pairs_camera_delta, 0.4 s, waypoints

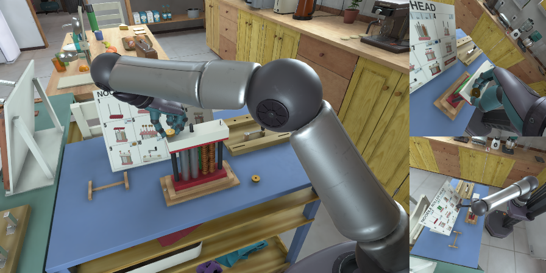R -98 -16 679, 3 79 62, 85 -34 40, 20, tips 15 28 124, 24 63 125, 7 64 125, -10 43 56, -22 42 51. Base. Camera 645, -3 -79 -61

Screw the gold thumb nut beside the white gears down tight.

position x=+0 y=+2 z=+1 rotation rx=-0.4 ry=+2.7 rz=+2.0 grip=-14 thumb thumb_x=+1 thumb_y=+20 thumb_z=-6 index index_x=-2 index_y=-6 index_z=-2 middle middle_x=-1 middle_y=-9 middle_z=-4 ring ring_x=+0 ring_y=+0 ring_z=+0 little little_x=+1 little_y=-1 little_z=+1 | base forward=+0 left=+0 turn_left=+0.0
